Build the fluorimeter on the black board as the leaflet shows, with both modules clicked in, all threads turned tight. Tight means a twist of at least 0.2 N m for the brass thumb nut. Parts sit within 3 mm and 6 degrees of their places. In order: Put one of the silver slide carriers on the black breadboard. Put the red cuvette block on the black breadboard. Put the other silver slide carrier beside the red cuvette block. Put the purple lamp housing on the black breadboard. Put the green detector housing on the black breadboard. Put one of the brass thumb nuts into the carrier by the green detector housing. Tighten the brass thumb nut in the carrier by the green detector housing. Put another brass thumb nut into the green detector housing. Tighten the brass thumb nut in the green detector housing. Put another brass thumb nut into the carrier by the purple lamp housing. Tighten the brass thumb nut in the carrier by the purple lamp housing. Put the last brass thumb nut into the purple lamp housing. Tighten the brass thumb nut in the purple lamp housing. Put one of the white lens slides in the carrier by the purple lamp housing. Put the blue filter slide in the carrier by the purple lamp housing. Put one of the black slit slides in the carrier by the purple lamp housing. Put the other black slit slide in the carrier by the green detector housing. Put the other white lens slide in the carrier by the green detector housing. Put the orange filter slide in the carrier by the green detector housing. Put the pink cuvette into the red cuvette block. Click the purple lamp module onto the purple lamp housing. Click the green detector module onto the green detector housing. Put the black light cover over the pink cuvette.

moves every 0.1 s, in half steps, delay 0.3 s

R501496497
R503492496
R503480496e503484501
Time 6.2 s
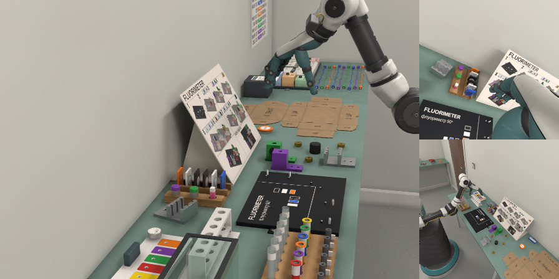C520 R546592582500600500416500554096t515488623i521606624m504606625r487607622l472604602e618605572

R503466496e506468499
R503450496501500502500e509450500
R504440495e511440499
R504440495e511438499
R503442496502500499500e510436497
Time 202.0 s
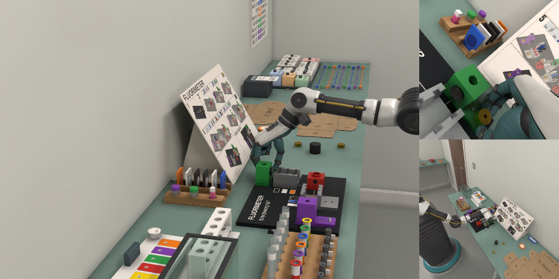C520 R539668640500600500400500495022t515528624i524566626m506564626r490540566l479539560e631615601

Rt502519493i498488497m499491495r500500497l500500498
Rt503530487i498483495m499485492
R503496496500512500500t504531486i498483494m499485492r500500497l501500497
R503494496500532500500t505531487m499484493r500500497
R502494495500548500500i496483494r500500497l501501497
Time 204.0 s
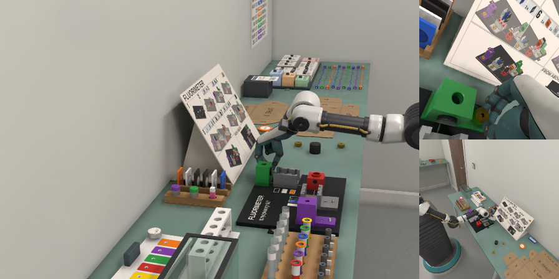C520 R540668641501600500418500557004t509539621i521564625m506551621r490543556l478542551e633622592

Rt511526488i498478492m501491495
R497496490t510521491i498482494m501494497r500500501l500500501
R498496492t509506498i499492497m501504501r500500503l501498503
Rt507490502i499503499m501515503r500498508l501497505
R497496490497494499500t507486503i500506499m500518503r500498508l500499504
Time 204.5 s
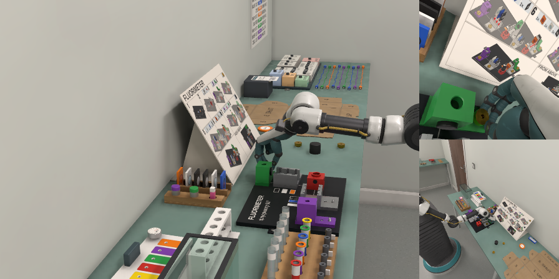C520 R540668641500600501420499561001t508540621i524562626m506550622r490543556l478542551e632622590

R497496490497468499500t509485503i500506500l500499503
R498494496500438500500t507490501i500505500r500499503
R504494503501416502500t503496500i500502500l501500502
R504494503501416502500t499500500l501500502
R503494501501442502500t498502500i500499500
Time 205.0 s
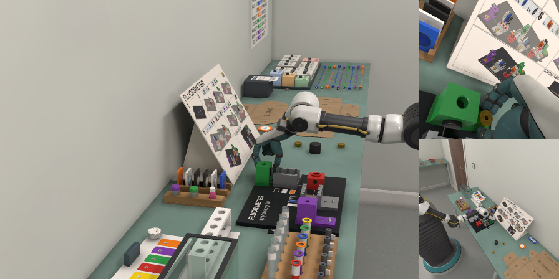C520 R539668639500600500414501551028t515525624i524568625m506568625r490541565l478539556e632622591

R501494497500472500500t498502500l500500502
hold
hold
hold
Rt500505500i500496500m500495500
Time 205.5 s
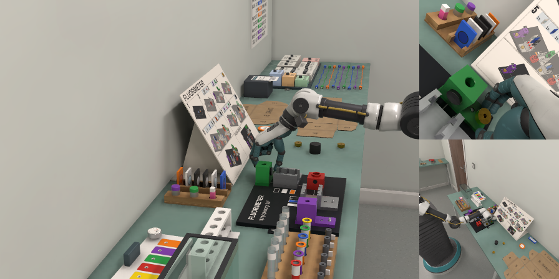C520 R540668640500600500400500507029t515524624i524569625m506569625r490540566l478539559e633617599

R503498496
R502498495t500505500i500495500m500495500
R501496493t500504500i500501500m500495500
Rt500504500i500501500m500495500
Rt501500500i500499500m501500500
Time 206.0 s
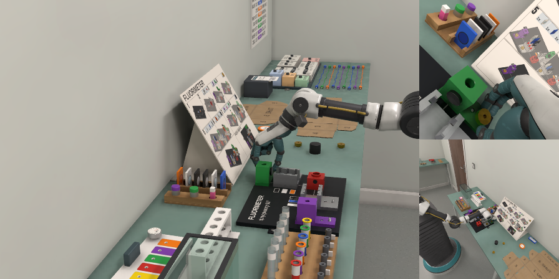C520 R539668640500600500400500508022t515529624i524566625m506564625r490540566l478539560e633617599

Rt501510497i499493499m500496498r500500499l501500499
R503496496500502500500t502518494i499490498m500492496r500500497l501500497
R503496496500518500500t502516495
R501496497500538500500t502518494i498491497m500491496r500500497l501500497
R500496496500550500500r500500497l501501497
R501494497501550502500t504520493i498490497m499490496
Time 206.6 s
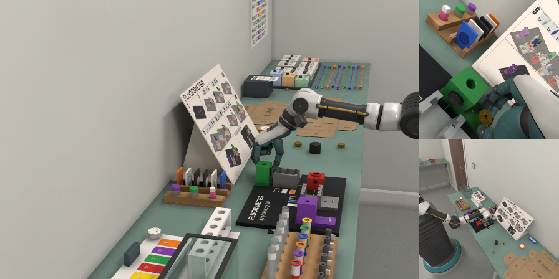C520 R539668640500600500400500508017t515531624i524564626m506562625r490540565l479539558e633617599

R501494497501536502500t506522492i498489496m499489495r500500497l500500498
R501494497t508525491i498488496m499488495r500501497l500500498
Rl500500498
Rr500501498l500501498
Rt509524490i498488496r500501498
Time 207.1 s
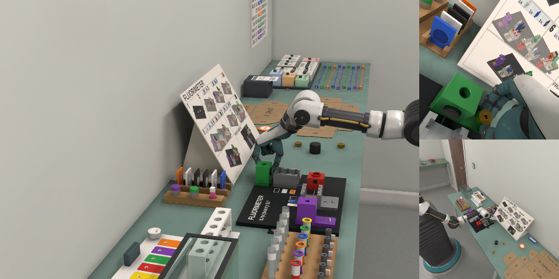C520 R540668640500600500408500539015t511532624i524564625m506561625r490540560l479540554e634621594

R501494497500510500500
R501494497500530500500
R500494496500546500500t510524491r500501499l500501499
R500494496500554500500
R499494494500544500500
R498494496501528502500t512524491i497486495m500493496r499501499
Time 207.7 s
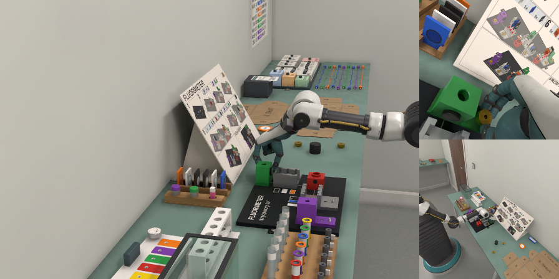C520 R540668640500600500412500547014t511533623i524563625m506560625r490541557l478541552e633622593

hold
Rt513523490
R496494493500500500500m500496498
Rt511518494i498489497m500497499
R497494495t504506499i499496499m500499500
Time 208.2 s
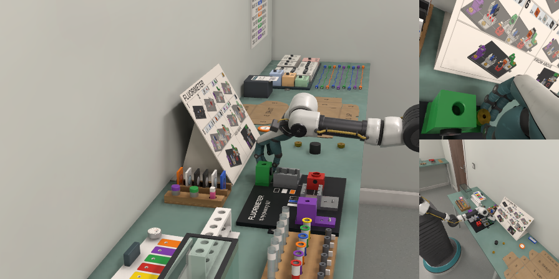C520 R540668640500600500428500570010t510534623i524563625m505556623r490543556l478542551e631622588

Rt500499500i500501500m500501500
R498494496t500497500i500503500m500503500
R498494496500494500500t501496500i500505500m500505500
R500496496500462500500t504493501i500506500m500510501r500499504l501498504
R502496499500428500500t506494501i500501500m501511501l500499503
R504496500500406500500t506496501m501509501r500498506l501498506
R504494503500400500500t503499500m501502501r500499503l500499503
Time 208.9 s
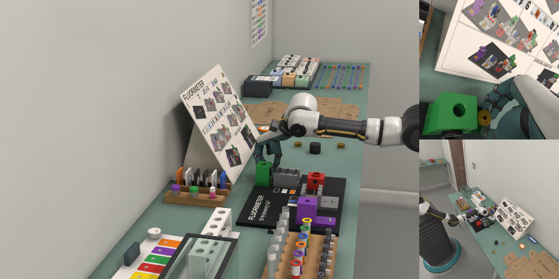C520 R540668640500600500428500569019t509530623i524567625m505560623r490543556l478542551e630622588

R502494499499416503500l500500503
R502494499499450503500r500500502l500500502
hold
R503494496500496500500r500500502l501500502
Rr500500502
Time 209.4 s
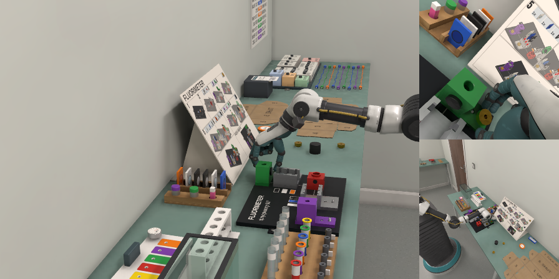C520 R539668640500600500401500511029t515525624i524568625m506570625r490541562l478539557e633618599

Rr500500502l501500501
Rt500503500i500496500m500496500r500500502
Rm500495500
R501498497t499503500i500495500m500495500
R502498495t499503500i500501500m500495500
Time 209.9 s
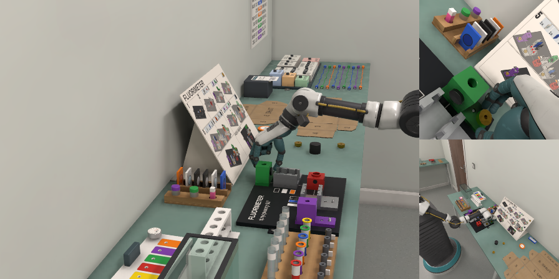C520 R540667640500600500400500502029t515525624i524568625m506569625r490540565l479539559e632616600

Rt500503500i500501500m500495500
R503496494t500503500m500495500
Ri500497499m500498498
Rt501513496i499491498m499493496r500500498l500500498
R503496496500502500500t503523492i498487496m499488494r500500497
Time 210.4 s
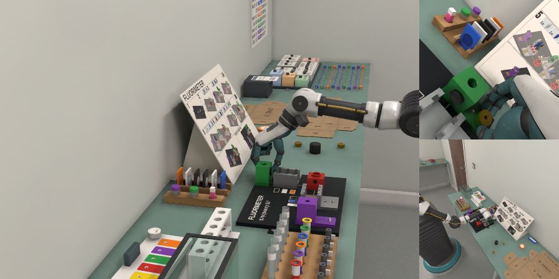C520 R539668639500600500400500502021t515529624i524566626m506562626r490540566l479539559e632617600

R503496496500512500500t503526490i498487496m499486494r500500497l501500497
R502494495500526500500t502518494i499491497m500490496r500500497
R502494495500536500500t502516495r500500497l501501498
R500494496500536500500t504517494r500500497l500500498
R501496497500526500500t505520492i498491497m499487494r500500497l500500498
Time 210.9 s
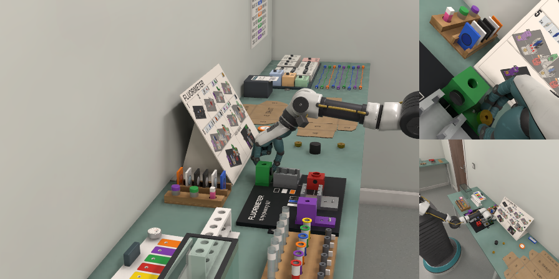C520 R539668639500600500400500506016t514531624i524563625m506562625r490540563l479539557e633617600

Rt507523492i498490497m499486494l500500498
Rt508525491i497489497r500501497l500501498
Rt508524491l500501498
Ri497489496m500486494l500501498
hold
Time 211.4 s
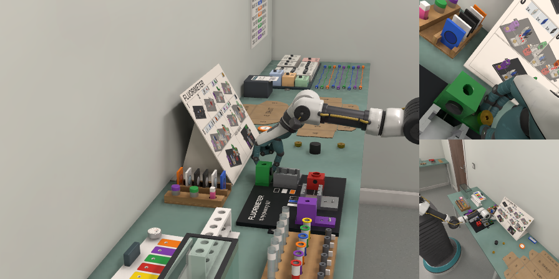C520 R539668639500600500404500526016t511532623i524562625m506562625r490540559l479540554e634620596

Rt509524491i498488496r500501499l500501499
R500494496
hold
Rt509525490r500501499
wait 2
R500494496500512500500
R500494496500524500500
R500494496500532500500
R499494494501532502500t511525490
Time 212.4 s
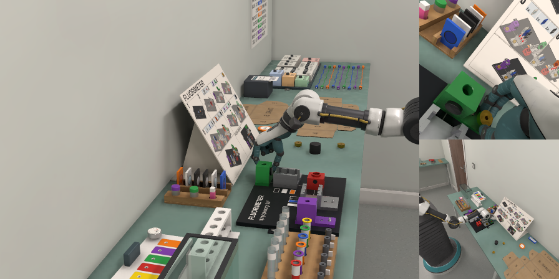C520 R539668639500600500404500526016t512531623i524562625m506561625r490543556l478542551e633620596

R500494491501522502500
hold
R499494494
hold
Rt512525490i497487495m499488494
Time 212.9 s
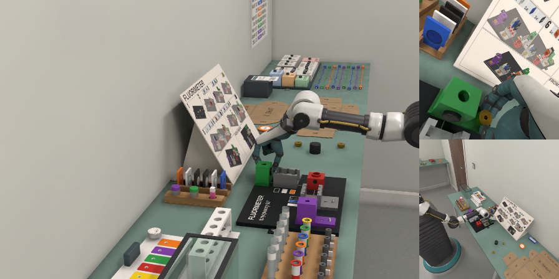C520 R539668639500600500411500545015t512532623i524562625m506560625r490543556l478542551e633622593

R498494492500508500500
R498494492498522501500
R498494492498534501500
R498494492498538501500t514525490m500489495
R498494492500532500500
hold
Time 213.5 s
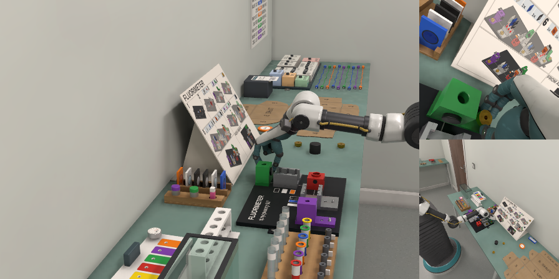C520 R539668639500600500413500550014t511532623i523562625m505560624r490543556l478542551e633622592

Rt516525490i498485495m501492496
hold
hold
R498494492t512519493i497488496m499495498
R503494496500500500500t504506498i499496499m499498499
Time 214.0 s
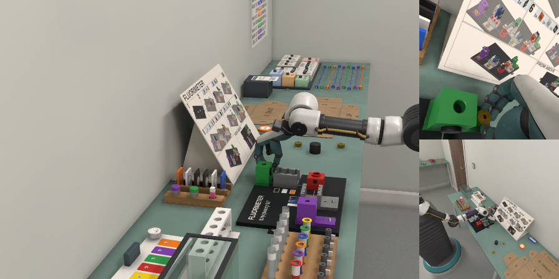C520 R540668640501600501424500565012t511533623i524563625m506557623r490543556l478542551e631622589

R503492496t500499500i500501500m500501500
R501488497t500497500i500503500m500503500
R501474497t500495500i500504500m500505500
R503458501500502500500t503492501i500507500m501511501r500500503l501498502
R512452509500510500500t503493501i500504500m501512501r500499503l501497503
R524456519500518500500t503496501m501507501r500498507l501498506
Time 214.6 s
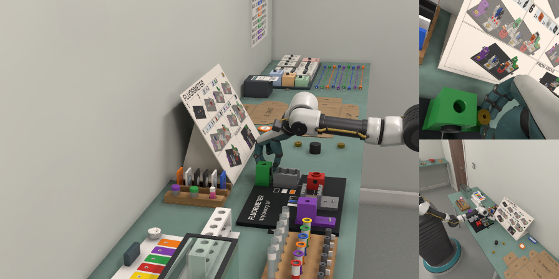C520 R540667640501600501424500565017t511531623i524566625m506559624r490543556l478542551e631622589

R533472527500526500500r500499504
R536486533500532500500l500500503
R533494530498530501500r500500502l500500502
R527496524500524500500l500500502
R518496513500514500500r500500502
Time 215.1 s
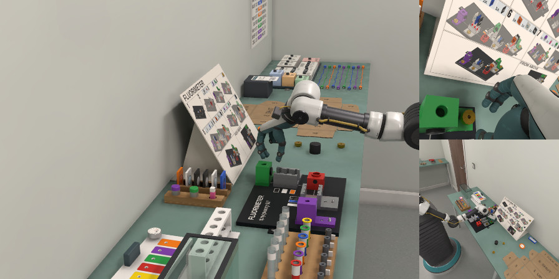C520 R543659643500600500431500572033t514523624i524571625m507571625r490541562l479539556e633622592

Rr500500502l500500501
hold
hold
B500500499
B500497491
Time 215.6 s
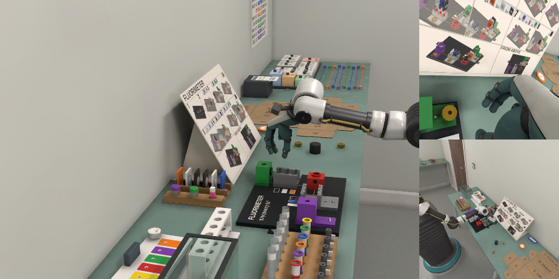C520 R548659648500600500444500583033t514523624i524571625m507571625r490541565l478539559e635622594

B500491475
B500484457
B499478443
B499474433
B499473429
B499474431
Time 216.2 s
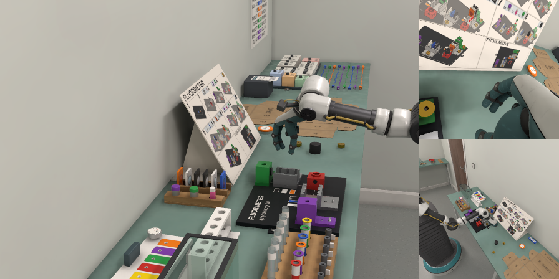C520 R557659658500600500449500586033t514523624i524571625m507571625r490541565l478539559e640622599

B498477439
B499482452
B499489469
hold
hold
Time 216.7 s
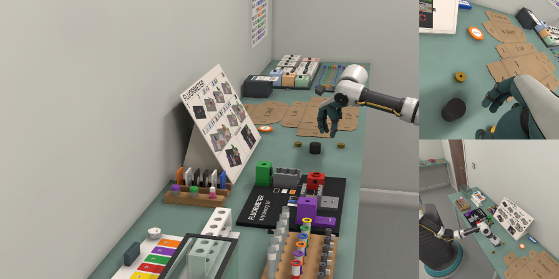C520 R598659694500600499471501596033t514523624i524571625m507571625r490541565l478539559e664622617

hold
hold
hold
hold
hold
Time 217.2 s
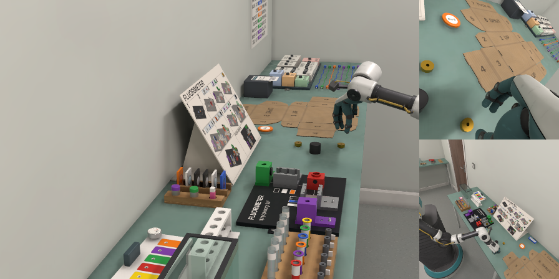C520 R608659700500600500476500597033t514523624i524571625m507571625r490541565l478539559e670622619

R501496497
hold
hold
hold
hold
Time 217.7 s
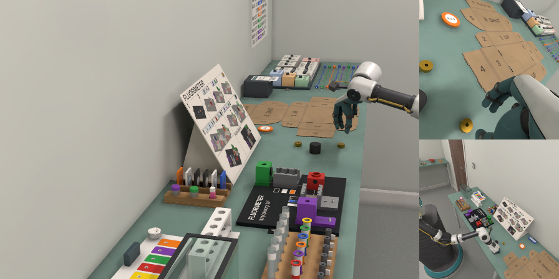C520 R608659701500600500476500597033t514523624i524571625m507571625r490541565l478539559e670622620

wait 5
R498516492
R493538488
R492556486
R494554489
R498548492
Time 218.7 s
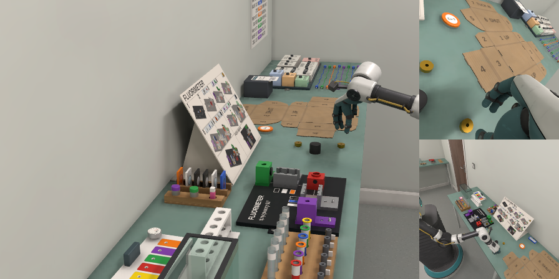C520 R608659700500600500476500597033t514523624i524571625m507571625r490541565l478539559e670622619

R500536496
R501520497
hold
R501498497
Rt501500500
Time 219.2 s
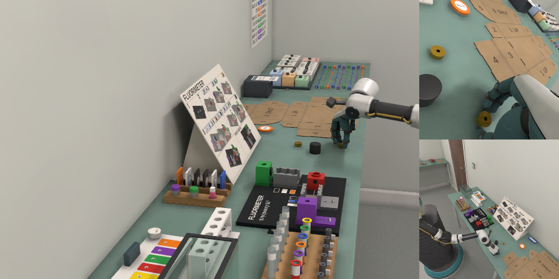C520 R606672699500600500476500597033t514523624i524571625m507571625r490541565l478539559e668624616

Ri500499500
Rt501505500i500495500m500495500
R501496497
Ri500495500m500495500
Rt500504500i500495500m500495500
Rt500504500i500495500m500495500
Rt500504500i500495500m500498500
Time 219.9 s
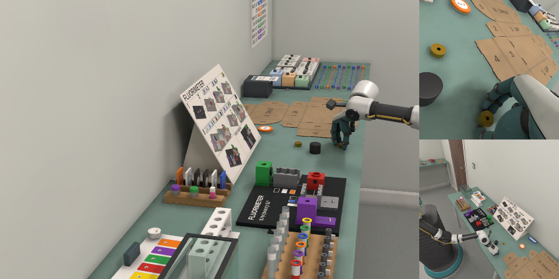C520 R606673699500600500476500597026t515526624i524567625m507567625r490541565l478539559e668624616

Rt500499500i500494500m500501500
Rt500505499i499498499m499497499
Rt501512497i499496498m499493498r500500498l501501498
Rt501517495i498495497m499492497r500500497
Rt501513496i499495498m500495498l501500497
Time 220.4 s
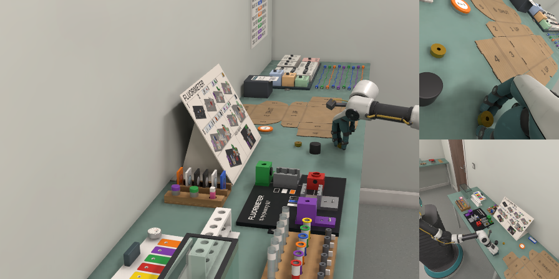C520 R606673699500600500476500597020t515528625i524562626m507564626r490541565l478539559e668624616

Rt501513497i499494499m500494498r500500497l500500498
R501492497l500500498
R501488497i499493498r499500497l500500498
R501472497500502500500t500513496m500493497r499500497l500501498
R502448495l500501498
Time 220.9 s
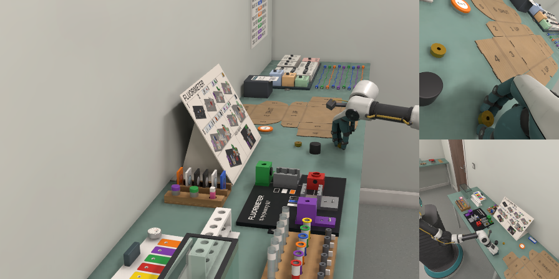C520 R606673699500600500476500597017t516530624i524562625m506563625r491541562l479540556e668624616

R506430478503510501500t500514496m500492497r500501497l500501498
R513426454502522499500l500501498
R519442430500534500500t501515496l500501498
R521464418500538500500t501517495i498493498r500501499
R522484419500538500500i498492497m500491496
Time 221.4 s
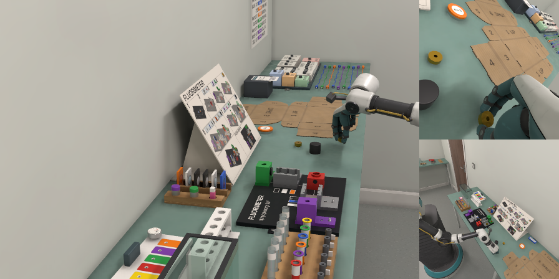C520 R607666698500600500478500598017t515530624i524561625m506563625r490541558l478541553e669624617

R519492430499532498500r500501499
R514494451497524499500r500501499
R508496473
hold
hold
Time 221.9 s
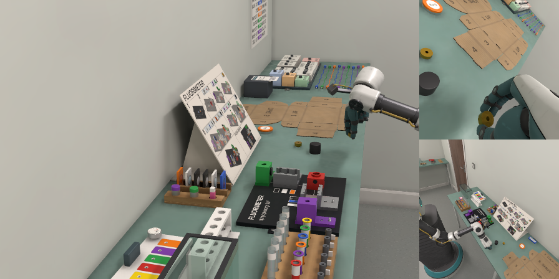C520 R611658682500600501505499600017t515530624i523561625m507562625r490542556l478542551e671630607

hold
hold
B499505502
B496514505
B493525509
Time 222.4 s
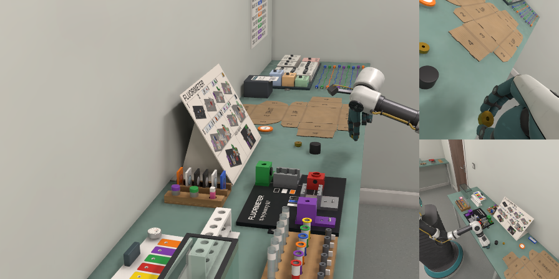C520 R612658679500600500511500599017t515530624i523561625m507562625r490543556l478542551e670631605

B490534513
B488543517
R499494494502502499500 B486549519
B484555521
B483556522
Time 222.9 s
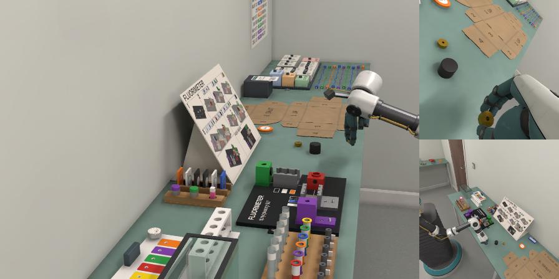C520 R606658666500600500508500600017t515530624i523561625m507562625r490543556l478542551e667631596

B483558523
B483557522
B484554521
B486549519
B488542517
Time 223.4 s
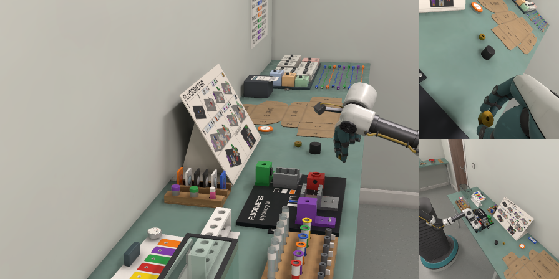C520 R591658631500600500501500600017t515530624i523561625m507562625r490543556l478542551e657631567

B490535513
B493525510
B496515506
hold
hold
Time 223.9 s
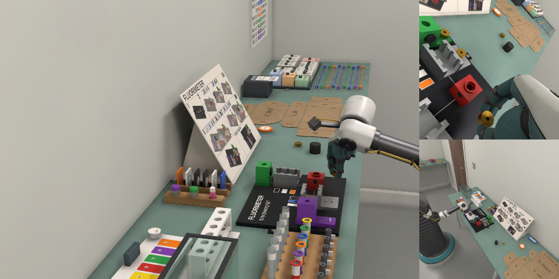C520 R582658603501600500495500600017t515530624i523561625m507562625r490543556l478542551e651631542

hold
hold
R501494493
hold
Ri499493498
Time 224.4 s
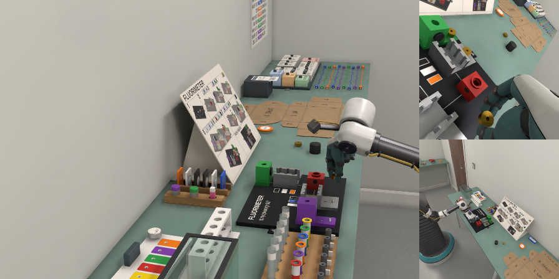C520 R581658601500600500494500600017t515530624i523561625m507562625r490543556l478542551e650631538

hold
hold
hold
hold
hold
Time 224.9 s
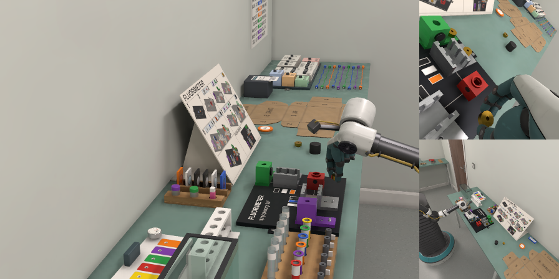C520 R580658600500600500494500600017t515530624i524561625m507562625r490543556l478542551e650631537

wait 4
R498496488500508500500
R494498476500516500500
R489498463500526500500
R487500455501532502500
R486502453501534502500
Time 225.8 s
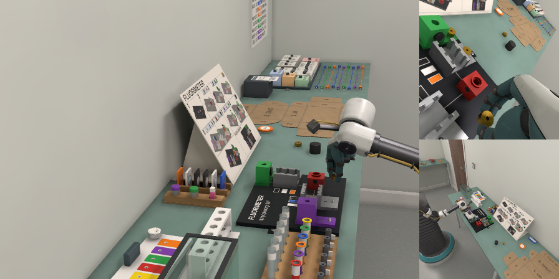C520 R580658599500600500497500600017t515530624i524561625m507562625r490543556l478542551e650631537

R487508455500534500500
R490520465500526500500
R494530473500518500500
R499526485500510500500
hold
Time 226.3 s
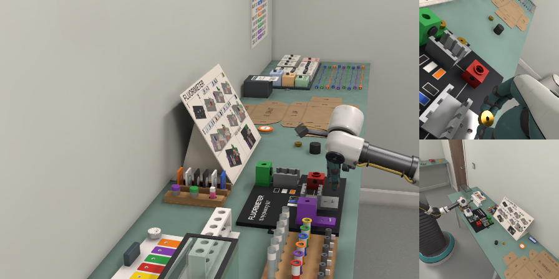C520 R577659589500600500522500598017t515530624i524561625m507562625r490543556l478542551e642630529

hold
hold
R499500498497498499500
R499506498495498498500
R499508498
R502508499
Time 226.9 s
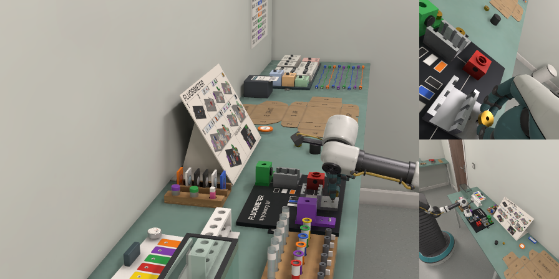C520 R576664587500600500528500596017t515530624i524561625m507562625r490543556l478542551e640629526

R501508497
R501508497
R501504497
hold
hold
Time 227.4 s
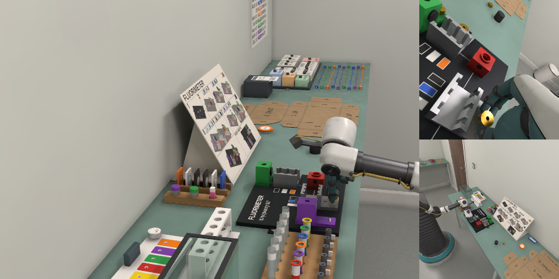C520 R576666587501600498527502596017t515530624i524561625m507562625r490543556l478542551e640629526

R503494496503500501500t501513496i499495499m499493498
R500490491505500502500t500505499i500498500m500498499
R490492478t500499500i500501500m500501500
R483492466t500497500i500503500m501503500
R511494458t500494500i499504499m500503499
R544496460t500490500i499508499m500505498r500498504l501498502
